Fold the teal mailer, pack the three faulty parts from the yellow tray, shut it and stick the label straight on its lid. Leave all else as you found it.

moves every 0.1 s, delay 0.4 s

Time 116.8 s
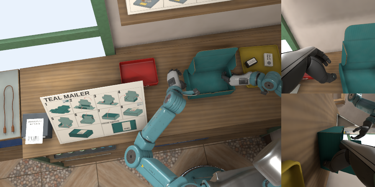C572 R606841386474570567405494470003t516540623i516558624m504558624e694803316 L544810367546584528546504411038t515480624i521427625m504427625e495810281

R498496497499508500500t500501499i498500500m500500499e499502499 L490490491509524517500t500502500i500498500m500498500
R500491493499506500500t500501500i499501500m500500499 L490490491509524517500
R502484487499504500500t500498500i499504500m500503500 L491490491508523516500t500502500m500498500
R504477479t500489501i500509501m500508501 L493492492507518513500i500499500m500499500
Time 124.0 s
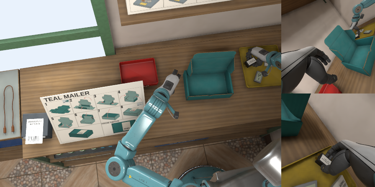C572 R638840403500600500452500588028t515527624i521569625m504570625e688799321 L533800358515594531459534416047t515484624i521422625m504422625e478795270

R500491500
R500483500e504491503
R500475500
R501474500
R500479500
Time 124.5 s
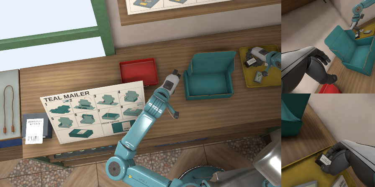C572 R638840403500600500452500588027t515527624i521569625m504570625e688799321 L533800358515594531459534416047t515484624i521422625m504422625e478795270

R500487500
hold
hold
hold
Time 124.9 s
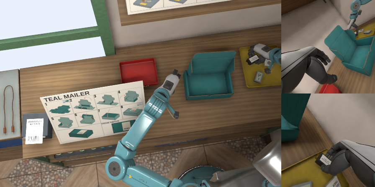C572 R638831403500600500452500588027t515527624i521569625m504570625e690795323 L533800358515594531459534416047t515484624i521422625m504422625e478795270

R499486500500502500500
R498475496501504500500
R492475482505507501500
R486485466509509502500
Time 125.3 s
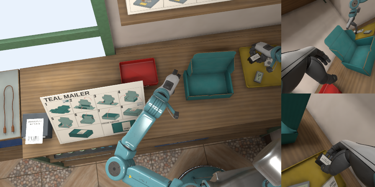C572 R638828403500600500452500588027t515527624i521569625m504570625e690794323 L533800358515594531459534416047t515484624i521422625m504422625e478795270

R481493455511511503500
R478498450512511503500
R477500447513511503500
R476501447513511503500
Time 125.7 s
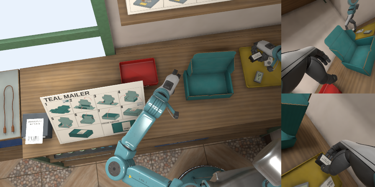C572 R637821401500600501456499590027t515528624i521569625m504570625e692793323 L533800358515594531459534416047t515484624i521422625m504422625e478795270

R475501450513511504500
R472501454511510504500e477522498
R466502465508509503500e464520505
R459502477506507502500e451517510
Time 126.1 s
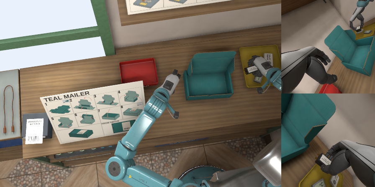C572 R629818383498598519470481594027t515528624i521569625m504570625e698800315 L533800358515594531459534416047t515484624i521422625m504422625e478795270

R451503490502505501500e444512512
R447504499500503500500e441506511
R445504505497502500500e442500509
R445504509495501500500e445495507
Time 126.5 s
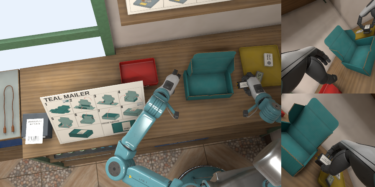C572 R616818362496592538488462592027t515527624i521569625m504570625e689810314 L533800358515594531459534416047t515484624i521422625m504422625e478795270

R446504513493500500500e448491505
R447505514493499500500e450488503
R450507514492499500500e454485501
R456512514491499500500e462478504
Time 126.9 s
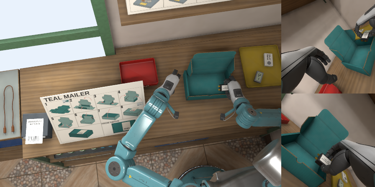C572 R594820361498592539494461592027t515527624i521569625m504570625e665813319 L533800358515594531459534415047t515484624i521422625m504422625e478795270

R472523513488499499500e478478507
R488533511485499499500e492484507
R497535508483500500500e497489506
R500531506484500500500e498491504
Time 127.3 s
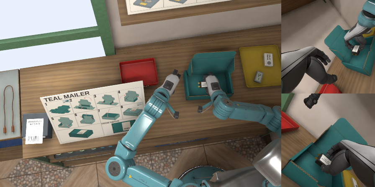C572 R572822366499596529494471596027t515527624i521569625m504570625e643808320 L533800358515594531459534415047t515484624i521422625m504422625e478795270

R500520504490500500500e500493503
R501511502e502496502
R501505500e503499501
Rt502514496i499490497m501496499
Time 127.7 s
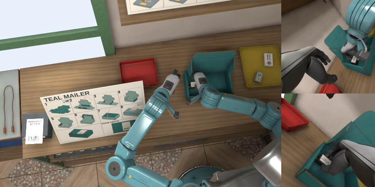C572 R564834370500600509493491599027t515527624i521569625m504570625e636800323 L533800358515594531459534415047t515484624i521422625m504422625e478795270

Rt500505499i500497499m500499500
Rt500499500i500501500m500501500
Rt500499500i500501500
Rt500498500i500502500m500502500
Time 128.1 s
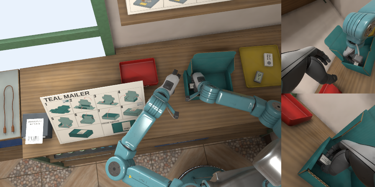C572 R564840370501600500493500600027t515527624i521569625m504570625e636798324 L533800358515594531459534416047t515484624i521422625m504422625e478795270

Rt500498500i500502500m500502500
Ri500502500m500502500
Rt500498500i500501500m500501500
Rt500496500i500502500m500501500
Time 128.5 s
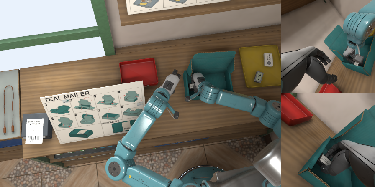C572 R564840370500600500493500600031t515525624i521571625m504571625e636798324 L533800358515594531459534416047t515484624i521422625m504422625e478795270

Rt500494500i500503500m500503500
Ri500503500
hold
R500498500501500500500
R500489499504500501500e504494505
R500478498509500501500e508486510
